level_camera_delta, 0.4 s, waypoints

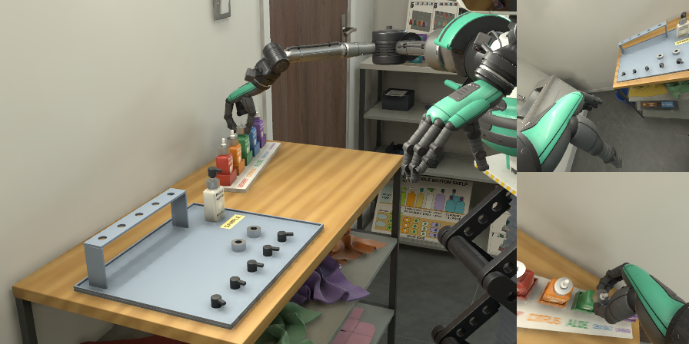R -63 527 1783, 0 100 0, -87 0 50, 22, tips 15 28 124, 23 65 125, 6 65 125, -10 40 58, -21 41 53. L 272 361 981, 0 100 0, 99 0 16, 96, tips 15 12 123, 21 -106 124, 4 -106 125, -13 -107 122, -28 -104 102. Base. Camera 636, -1 34 94, 100 3 0

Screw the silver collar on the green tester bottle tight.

R499500500501605500485t502514497i499494498m500492497r499501497l500501497 L500501500500500500500 B500500500
